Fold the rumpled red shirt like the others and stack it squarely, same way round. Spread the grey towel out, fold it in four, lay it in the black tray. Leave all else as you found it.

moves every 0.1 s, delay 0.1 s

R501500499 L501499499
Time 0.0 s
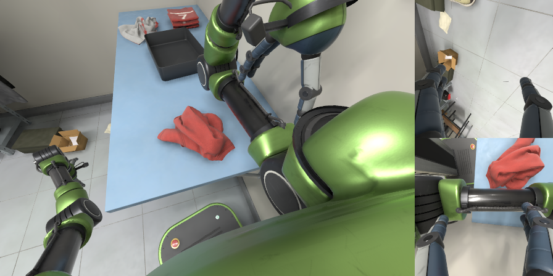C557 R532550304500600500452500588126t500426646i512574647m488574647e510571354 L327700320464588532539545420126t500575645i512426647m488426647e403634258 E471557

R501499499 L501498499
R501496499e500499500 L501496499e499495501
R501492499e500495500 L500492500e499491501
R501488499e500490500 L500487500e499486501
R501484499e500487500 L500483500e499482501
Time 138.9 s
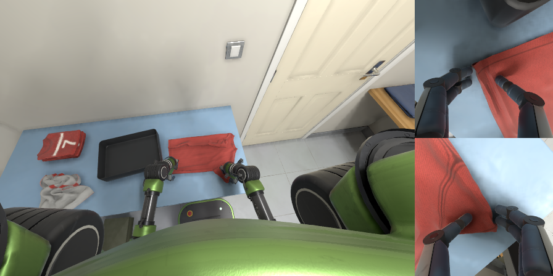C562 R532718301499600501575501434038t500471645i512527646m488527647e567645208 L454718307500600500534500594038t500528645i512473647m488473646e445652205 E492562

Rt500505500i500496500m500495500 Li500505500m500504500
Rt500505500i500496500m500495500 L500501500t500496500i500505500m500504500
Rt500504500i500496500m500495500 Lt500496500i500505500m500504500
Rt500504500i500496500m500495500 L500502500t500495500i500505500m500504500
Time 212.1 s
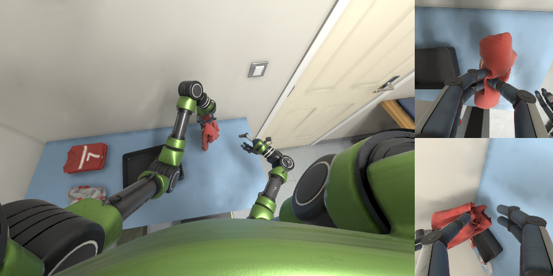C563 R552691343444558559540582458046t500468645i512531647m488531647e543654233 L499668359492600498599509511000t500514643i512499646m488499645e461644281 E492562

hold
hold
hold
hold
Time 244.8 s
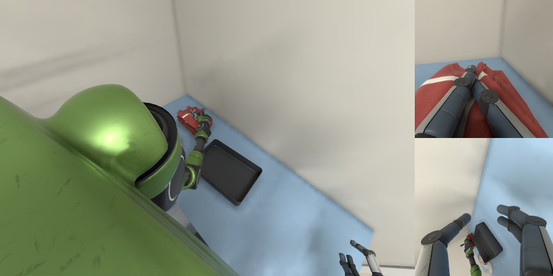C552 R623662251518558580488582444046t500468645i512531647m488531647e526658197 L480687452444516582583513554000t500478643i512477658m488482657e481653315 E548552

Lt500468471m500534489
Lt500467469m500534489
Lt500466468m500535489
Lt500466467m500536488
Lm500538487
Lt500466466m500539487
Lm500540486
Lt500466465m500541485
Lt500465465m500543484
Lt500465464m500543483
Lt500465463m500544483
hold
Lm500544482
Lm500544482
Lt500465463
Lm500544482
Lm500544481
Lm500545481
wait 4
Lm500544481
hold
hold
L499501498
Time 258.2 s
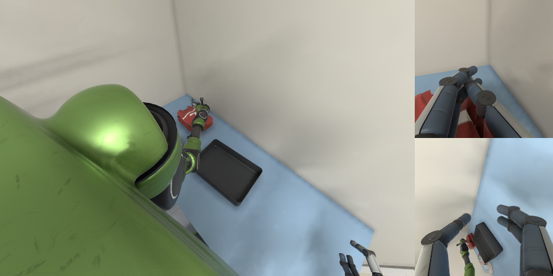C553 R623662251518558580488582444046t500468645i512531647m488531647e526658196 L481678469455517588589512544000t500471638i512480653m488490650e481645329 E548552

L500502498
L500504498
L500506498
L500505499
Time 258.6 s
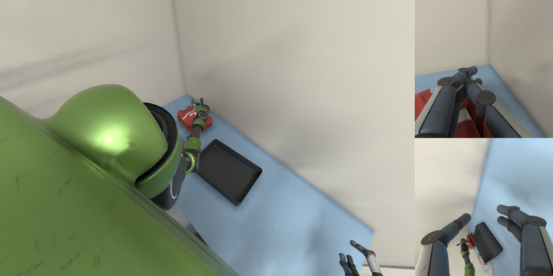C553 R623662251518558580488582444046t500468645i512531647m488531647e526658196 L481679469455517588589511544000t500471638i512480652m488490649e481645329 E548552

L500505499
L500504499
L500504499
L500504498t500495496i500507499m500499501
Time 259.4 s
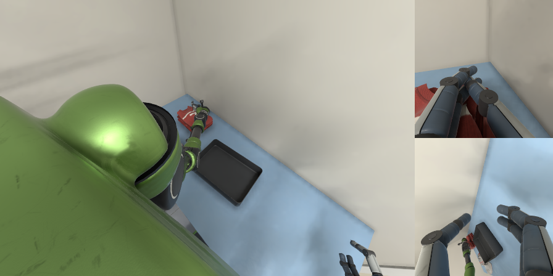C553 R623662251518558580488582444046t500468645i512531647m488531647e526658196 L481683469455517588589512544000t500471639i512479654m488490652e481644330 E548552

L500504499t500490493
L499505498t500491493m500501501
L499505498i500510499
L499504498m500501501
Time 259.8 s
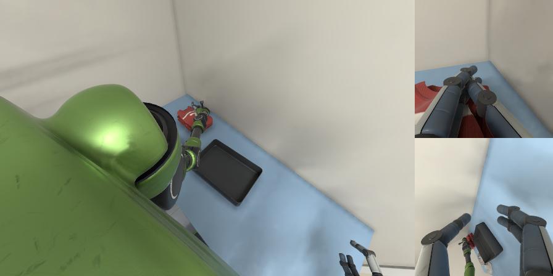C553 R623662251518558580488582444046t500468645i512531647m488531647e526658196 L481685469455517588589512544000t500473640i512479656m488490654e481644331 E548552

L500504499t500490492
L500504499t500488491i500511500m500502501
L500504499
L500504498
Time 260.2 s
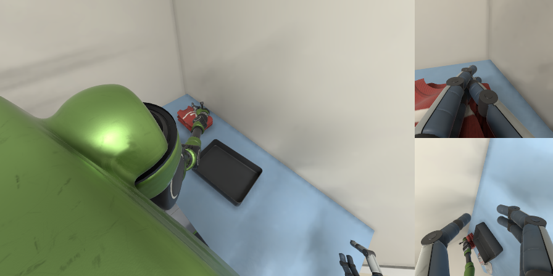C553 R623662251518558580488582444046t500468645i512531647m488531647e526658196 L481687469455517588589512544000t500473640i512478657m488489655e481643332 E548552

L500504498t500488491i500511499m500502500
L500504498i500510499m500504500
L500504498i500509499
L500504498m500505499
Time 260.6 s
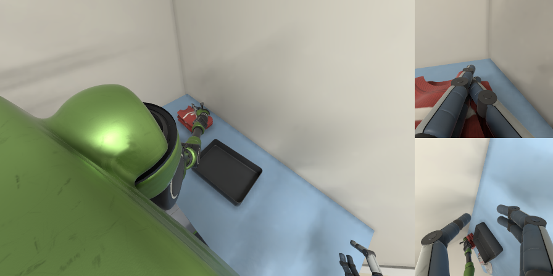C552 R623662251518558580488582444046t500468645i512531647m488531647e526658196 L481689469455517588589512544000t500473640i512475658m488486657e481642334 E548552

L499505498t500488491m500508498
L499505498i500511499m500510498
L498505497
L498506497m500510498
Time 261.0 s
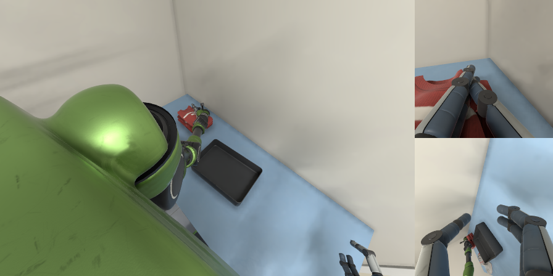C552 R623662251518558580488582444046t500468645i512531647m488531647e526658197 L482689470455517588589512544000t500474641i512476658m488485657e482641336 E548552

L498506497m500510498
Lm500511498
L498506496
hold
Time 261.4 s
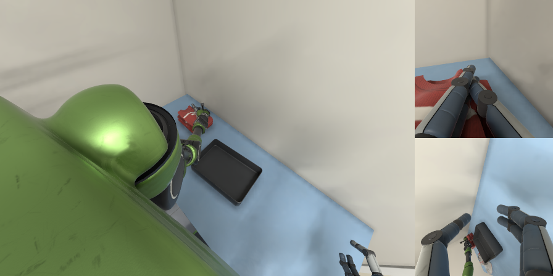C552 R623662251518558580488582444046t500468645i512531647m488531647e526658197 L482690470455517588589512544000t500474641i512476658m488484657e482640338 E548552

L497506496m500513497
Lm500514497
Lm500514497
Lm500514497
Lm500515496
hold
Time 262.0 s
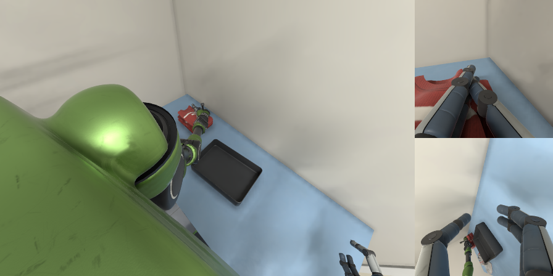C552 R623662251518558580488582444046t500468645i512531647m488531647e526658197 L482690470455518587589512544000t500474641i512476658m488487656e482640338 E548552

Lm500516496
Lm500518495
Lm500518494
L497502495m500519494
L498497495
L498492496501501500500m500518494
L498485496
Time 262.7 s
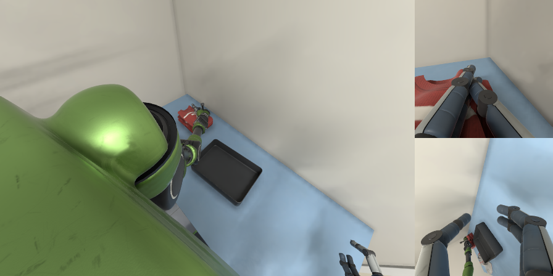C552 R623662251518558580488582444046t500468645i512531647m488531647e526658197 L482690470455518587589512544000t500474641i512476658m488490655e482641336 E548552

L497480496m500518494
L497475496m500517495
L497474496
L498473496m500505499
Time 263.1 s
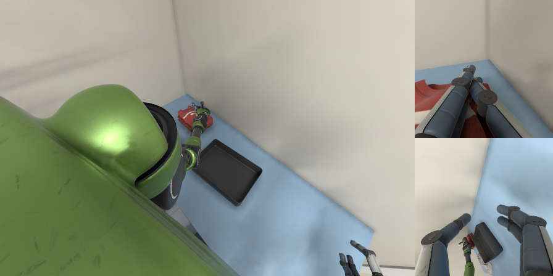C553 R623662251518558580488582444046t500468645i512531647m488531647e526658196 L482685469456517588590512543000t500474641i512476658m488491655e481644331 E548552

L499474497m500502500
L500475497m500501500
L500475495498501501500i500510498
L500476490494502504500t500488491m500501499
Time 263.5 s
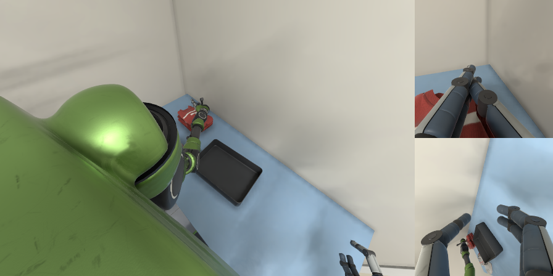C553 R623662251518558580488582444046t500468645i512531647m488531647e526658196 L481677469456517588590512543000t500474641i512476658m488489656e480646328 E548552

L498475485491503506500i500507498m500502498
L496474475488503508500i500512496
L495474466487504509500t500490492m500503497
L495476458486504510500t500491493i500510496m500500498
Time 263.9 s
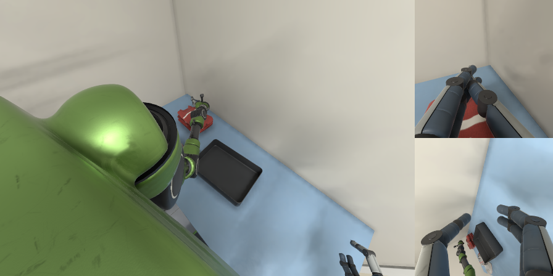C553 R623662251518558580488582444046t500468645i512531647m488531647e526658196 L481670465458522588590520538000t500473640i512479656m488490654e480649323 E548552

L495478453486505510500m500500498
L496483451486505510500m500500498
L497487451485505510500i500508497
L498492453484505510500t500493495i500508497m500499498
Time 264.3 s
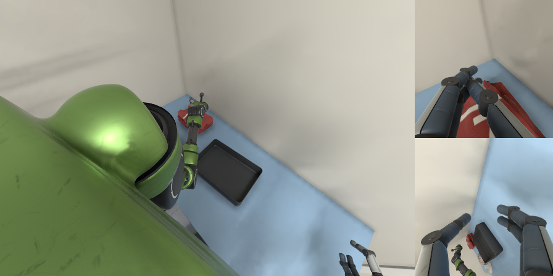C552 R623662251518558580488582444046t500468645i512531647m488531647e526658196 L480663449460532586589537528000t500472639i512480654m488491651e478655311 E548552

L498495456484506511500
L499497458484506511500i500507497
L499499459484507511500t500495496
L500499459483506511500m500498500
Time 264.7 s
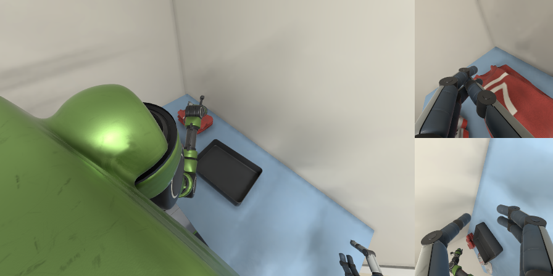C552 R623662251518558580488582444046t500468645i512531647m488531647e526658196 L479662435460542582585551515000t500470638i512480653m488491649e478657305 E548552

L500500459483506511500
L500500460483506511500t500495496
L500500461483507510500
L501501462483507510500
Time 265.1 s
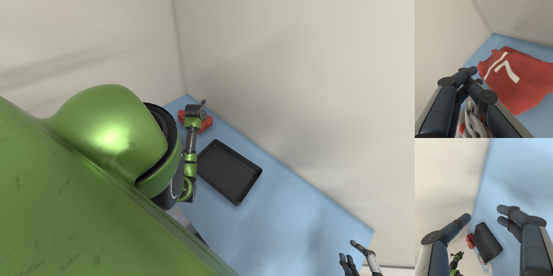C552 R623662251518558580488582444046t500468645i512531647m488531647e526658196 L479662422460552576578562499000t500470638i512480652m488492649e478658301 E548552

L501502462483507510500i500506498
L501502462484506511500
L502503463484506511500
L502503466485506510500
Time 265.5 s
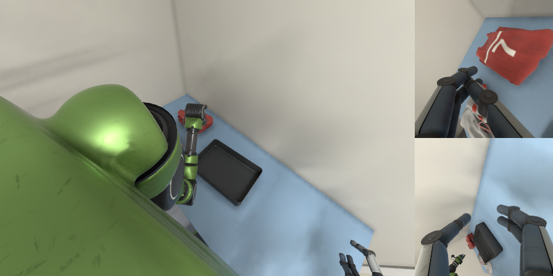C552 R623662251518558580488582444046t500468645i512531647m488531647e526658196 L478663409458560568570569482000t500470638i512480652m488491649e478658299 E548552

L502504471486506508500
L502503477489505507500
L501503483492503505500m500497500
L500501489495502503500
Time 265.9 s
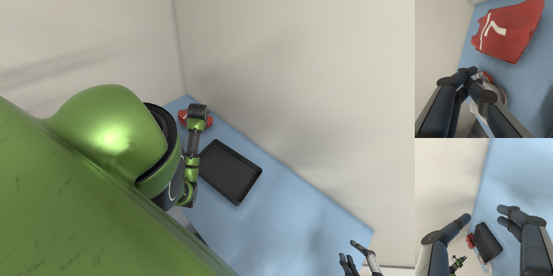C552 R623662251518558580488582444046t500468645i512531647m488531647e526658196 L479664400456565562562572468000t500470638i512480652m488491649e479658298 E548552

hold
hold
hold
hold
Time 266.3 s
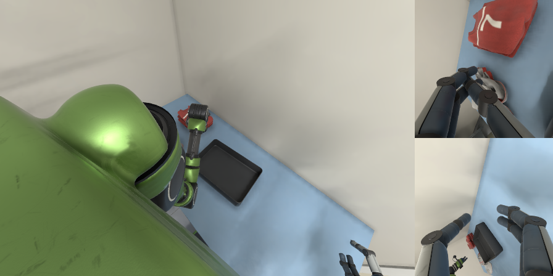C552 R623662251518558580488582444046t500468645i512531647m488531647e526658196 L479664398456567560560572465000t500470638i512480652m488491648e479658298 E548552

L500500500i500506499m500497501
R499500499
Re499496500 Le500497499
Re499492500 L500500499e500493497
R500500499e499488500 Le499490494
Re499485500 Le499487493
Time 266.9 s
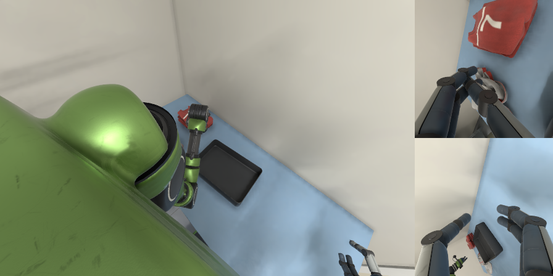C552 R623663251518558580488582444046t500468645i512531647m488531647e526658196 L479666398456567560560572465000t500470638i512480652m488491648e479659298 E548552

Re498483500 Le499485492
Re498480500 Le498482491
R499501499e498477500 Le498480490
Re499475500 Le498477490
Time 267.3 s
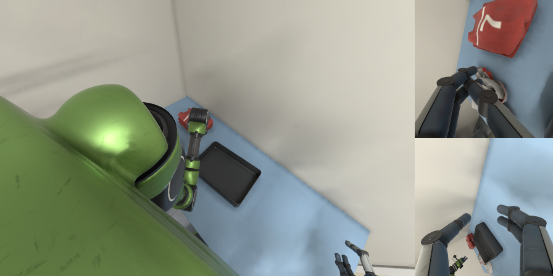C552 R623670251518558580488582444046t500468645i512531647m488531647e525657196 L479672398456567560560572465000t500470638i512480652m488491648e478659294 E548552

Re499474500 L499500499500500500500e498475490
Re500473500 Le498474490
Re501473500 Le498474490
Re502473500 Le498474491
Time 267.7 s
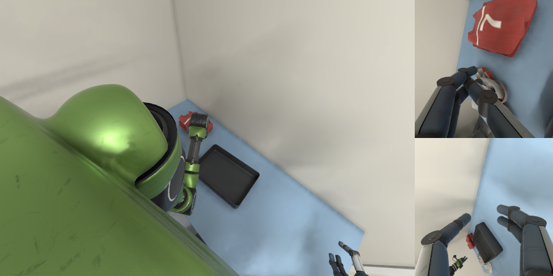C552 R623678251518558580488582444046t500468645i512531647m488531647e525657196 L479681398456567560560572465000t500470638i512480652m488491648e477660291 E548552

Re503473500 Le498474492
Re503473500 Le498473492
Re503473500 L500499498e499473493
Re504473500 Le499473493
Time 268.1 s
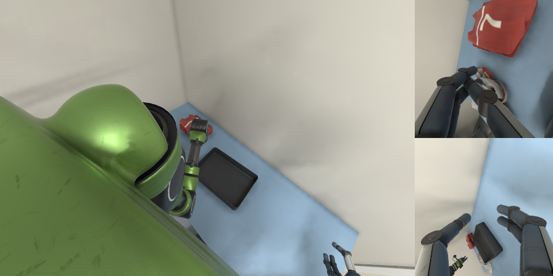C552 R623687251518558580488582444046t500468645i512531647m488531647e526658196 L479690398455567560560572465000t500470638i512480652m488491648e477660289 E548552

Re505473500 Le499473494
R500499499e505473500 Le499472495
Re506473500 Le499472496
Re506475500 Le499473496
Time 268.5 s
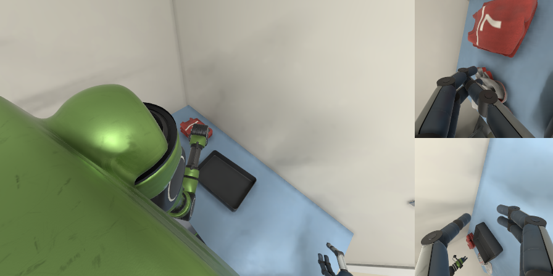C552 R623696251518557580488582444046t500468645i512531647m488531647e527658196 L479699398455567560560572465000t500470638i512480652m488491648e477660287 E548552

R499499499e506478500 Le499477497
Re505482500 Le500481498
Re504485500 L499498499e500485499
Le500488499
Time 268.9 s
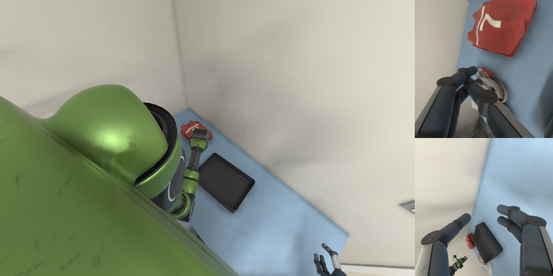C552 R623703251518558580488582444046t500468645i512531647m488531647e529659196 L479705398455567560560572465000t500470638i512480652m488491648e476661287 E548552

hold
hold
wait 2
Lt500502502i500505498m500498501
Lt500525513i500492499m500484502
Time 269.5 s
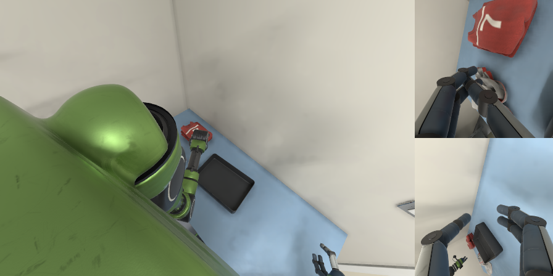C552 R623705251518558580488582444046t500468645i512531647m488531647e530659196 L479707398456567560560572465000t500470638i512480652m488491648e476660286 E548552

Lt500556519i500469498m500461501
Lt500586514i500453496m500445497
Lt500599505i500453495m500445497
Li500466492m500458492
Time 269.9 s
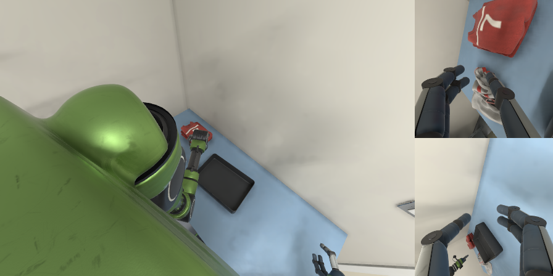C552 R623705251518558580488582444046t500468645i512531647m488531647e530659196 L479707398456567560560572465085t500546655i512441649m488447648e476660286 E548552

Li500482495m500478495
Lt500508496m500489498
Lt500504499i500498500
Lt500501500i500504501m500504501
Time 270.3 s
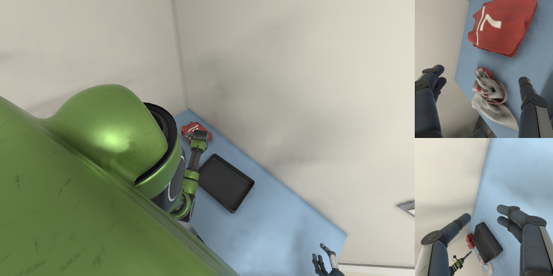C552 R623705251518558580488582444046t500468645i512531647m488531647e530659196 L479707398456567560560572465126t500574647i512424644m488425644e476660286 E548552

L499499498500498499500t500492500i500515501m500517501
L498499496500496498500t500488500i500515501m500517501
L496499493501493497500i500514500m500516501
L494499491501491495500t500493499i500514501m500516501
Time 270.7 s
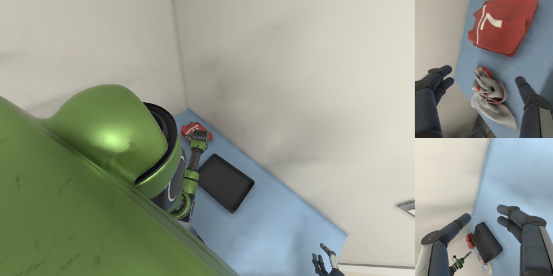C552 R623705251518558580488582444046t500468645i512531647m488531647e530659196 L479707397455567558562571467106t500564647i512440646m488443645e476660286 E548552

L492499488501488494500t500492499i500514501m500515501
L490499486501485492500t500491499i500514501m500514501
L489499484501482491500t500491499i500513500m500513501
R500499499 L488499483501481490500t500490499i500512500m500512500
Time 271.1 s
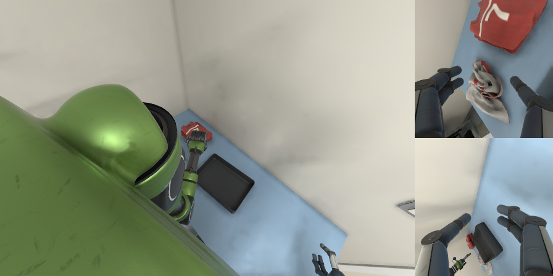C552 R623705251518558580488582444046t500468645i512531647m488531647e530659196 L476707393452570552572566478078t500554646i512457647m488460647e476660283 E548552

L489499484501481490500t500489500i500512500m500505500
L489500483501481490500t500488500i500505500m500505500
L489500484501481490500t500488500i500505500
L489500484501481490500t500488500i500503500
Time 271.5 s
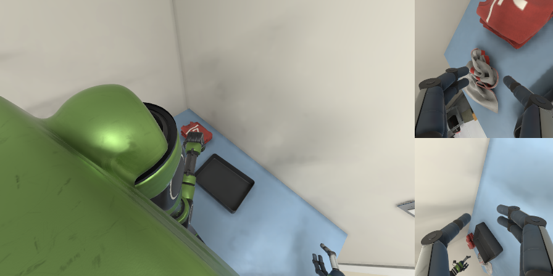C552 R623705251518558580488582444046t500468645i512531647m488531647e530659196 L473707389450575543581558493058t500542646i512466647m488467647e475661281 E548552

L489500484501481490500t500495499i500507499m500505499
L489500484501481490500t500499500i500501500m500501500
L490501484501481490500t500495499i500503499m500504499
L490501485501481491500t500498500i500499500m500499500
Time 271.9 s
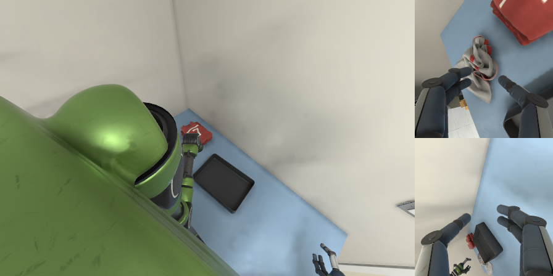C552 R623705251518558580488582444046t500468645i512531647m488531647e530659196 L469708383451581532587547514046t500534645i512470646m488471646e475661277 E548552

L490501485501481491500
L490501485501481491500
L489501485501481490500
L490501485501481490500
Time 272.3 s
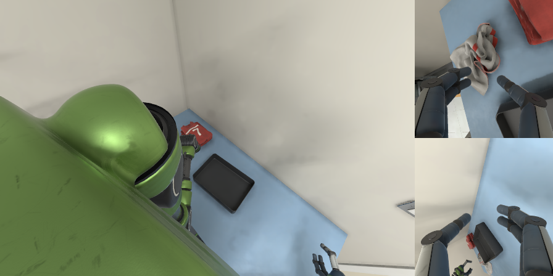C552 R623705251518558580488582444046t500468645i512531647m488531647e530659196 L466709378454586523586538533045t500532645i512470646m488470646e475660274 E548552

L490501485501481490500
L491502485501481490500
L491501486501482490500
L491502486501482490500
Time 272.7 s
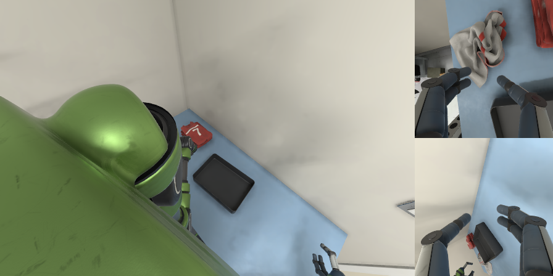C552 R623705251518558580488582444046t500468645i512531647m488531647e530659196 L463709374460590515581528551045t500532645i512470646m488470646e475660271 E548552

L490503486501481491500
L491505485501481491500
L491507486501481491500
L492509486501481490500
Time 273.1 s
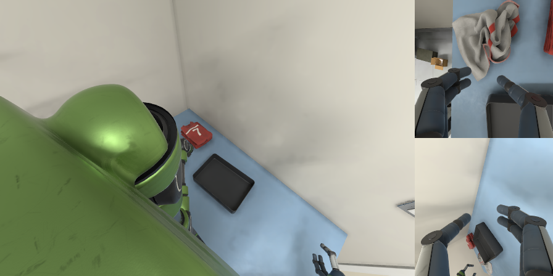C552 R623705251518558580488582444046t500468645i512531647m488531647e530659196 L461711369467594508571519568045t500532645i512470646m488470646e476660267 E548552

L492512486501481490500
L492514486501481490500
L492516486501481491500
L492518486501481490500
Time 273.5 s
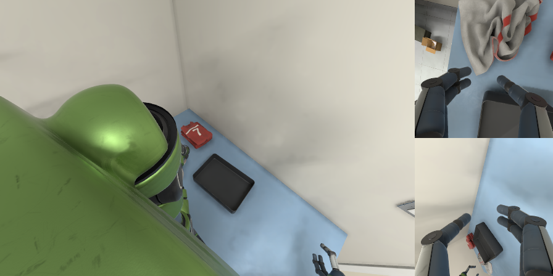C552 R623705251518558580488582444046t500468645i512531647m488531647e530659196 L459715365477597503557511582045t500532645i512470646m488470646e477659264 E548552

L493520486501481490500
L493521486502481490500
L494522486501481491500
L494523486501481491500
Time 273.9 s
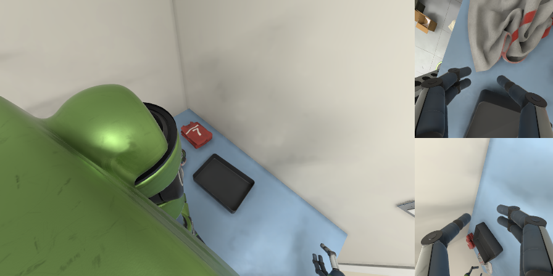C552 R623705251518558580488582444046t500468645i512531647m488531647e530659196 L457722360488599500539504592045t500532645i512470646m488470646e480659261 E548552

L494522487501483491500
L495520489501485492500
L496516491501488494500
L497512493501490496500
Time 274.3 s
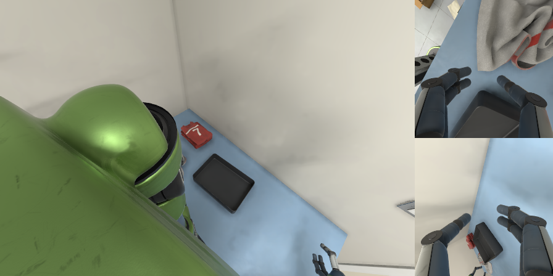C552 R623705251518558580488582444046t500468645i512531647m488531647e530659197 L455728357497600500524501597045t500532645i512470646m488470646e481659260 E548552

L498508495501494497500
hold
L499501499500499499500
hold
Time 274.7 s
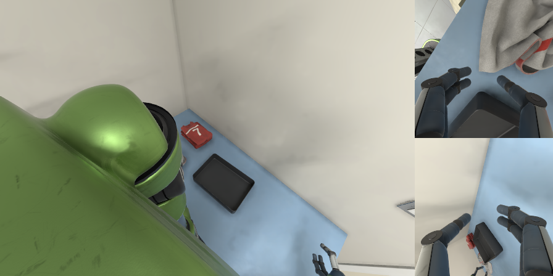C552 R623705251518558580488582444046t500468645i512531647m488531647e530659197 L455731356500600500517500599045t500532645i512470646m488470646e482658259 E548552

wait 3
L500500499
hold
L500501500
L499500500
L499500500
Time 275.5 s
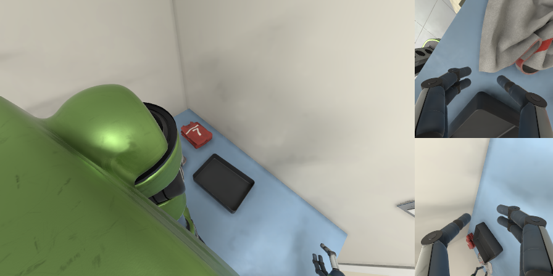C552 R623705251518558580488582444046t500468645i512531647m488531647e530659197 L455731356500600500517500599045t500532645i512470646m488470646e482658259 E548552

hold
hold
L499505499
L499510499
L499519500
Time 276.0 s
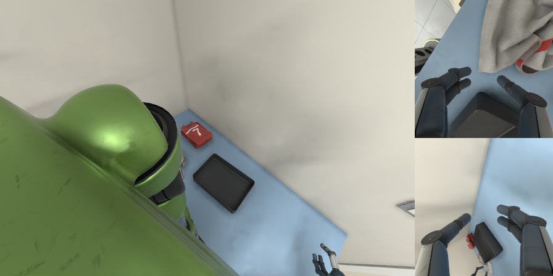C552 R623705251518558580488582444046t500468645i512531647m488531647e530659197 L455732356500600500517500599045t500532645i512470646m488470646e482658260 E548552

L498525500
L498529500
L497530500
L498526500
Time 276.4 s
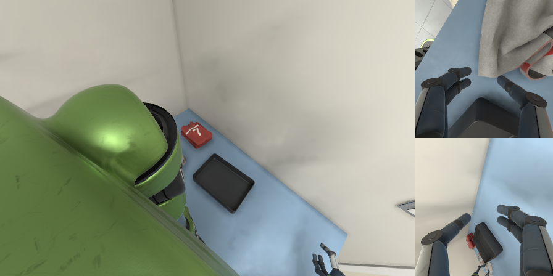C552 R623705251518558580488582444046t500468645i512531647m488531647e530659197 L454740356500600500517500599045t500532645i512470646m488470646e481659262 E548552

L498521500
L499513499
hold
hold
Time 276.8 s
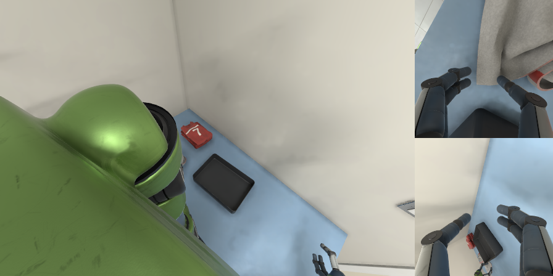C552 R623705251518558580488582444046t500468645i512531647m488531647e530659196 L454746356500600500517500599045t500532645i512470646m488470646e480659264 E548552

hold
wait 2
L499501499
hold
L500502499
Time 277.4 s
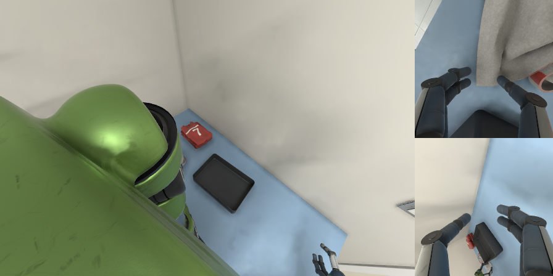C552 R623705251518558580488582444046t500468645i512531647m488531647e530659197 L454747356500600500517500599045t500532645i512470646m488470646e480659264 E548552

L500501500
hold
hold
L500501499
hold
